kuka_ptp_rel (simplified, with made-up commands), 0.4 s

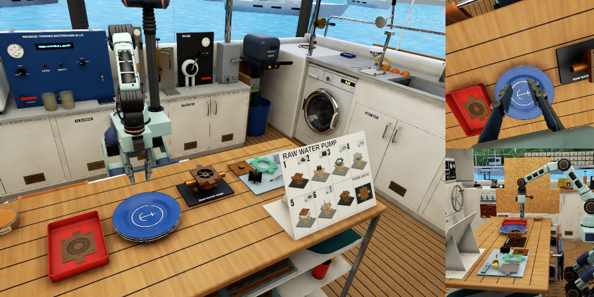R joints 16 31 6 87 -4 62 -9, 561 -109 136, 1 -1 -100, 0 100 -1, 41. Torso joints 238. Base. Camera 1418 -263 745, -75 43 -50, 47 88 5

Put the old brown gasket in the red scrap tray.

PTP_REL {A1 -9.45, A2 -4.42, A3 1.61, A4 7.00, A5 -0.41, A6 -2.49, A7 11.49}
